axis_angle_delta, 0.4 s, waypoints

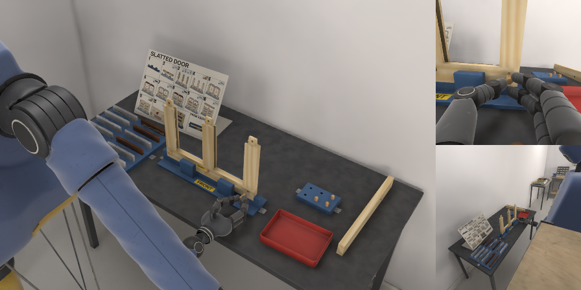R 626 -390 50, 100 -1 0, -1 -100 1, 2, tips 0 -13 176, 15 14 178, -15 7 176. Base. Camera -403 -1056 1331, 62 46 -64, 60 -80 0

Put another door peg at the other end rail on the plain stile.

position: 0.5 0.1 0.0; rotation: 0.05 -0.46 -0.89 2.8; gripper: 0.0; thumb: 0.0 0.4 -0.2; index: 0.0 -0.8 -0.3; middle: 0.0 0.0 0.1
base: 0.0 0.0 0.0
